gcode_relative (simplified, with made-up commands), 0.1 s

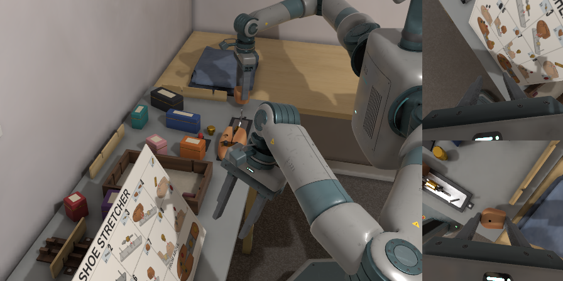R 398 -525 68, 0 0 -100, 17 -99 0, 69. L 503 312 192, 30 5 -95, 75 -63 20, 60. Base. Camera 587 1065 905, -4 -83 -55, -100 4 2

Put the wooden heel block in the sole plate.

T1 G91 G1 X0.2 Y6.8 Z8.7 A0.0 B0.0 C5.1 S59.2
